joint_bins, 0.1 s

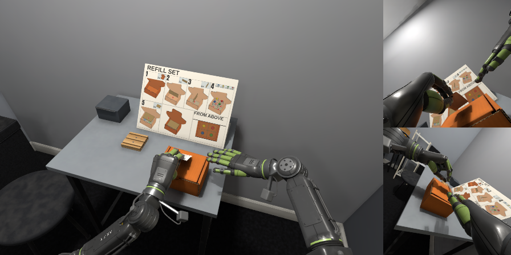R joints 71 53 -69 74 124 -61 -64, 564 -238 876, 11 27 -95, 32 90 30, 30, tips 56 104 74, 27 143 97, 4 154 101, -17 145 97, -40 123 85. L joints 19 -8 -44 103 -63 -48 55, 550 -57 932, 89 -5 -46, -46 2 -89, 0, tips 15 -42 124, 24 -53 125, 6 -52 125, -10 -43 56, -22 -42 51. Torso joints 325. Base. Camera 76 -218 1506, 73 19 -65, 28 -96 3

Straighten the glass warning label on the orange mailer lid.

128 126 127 130 126 131 131 79 128 128 128 128 128 128 128 128 128 128 128 128 128 128 128 133 133 125 127 137 126 125 1 128 128 128 128 128 128 128 128 128 128 128 128 128 128 128 128 128 128 128
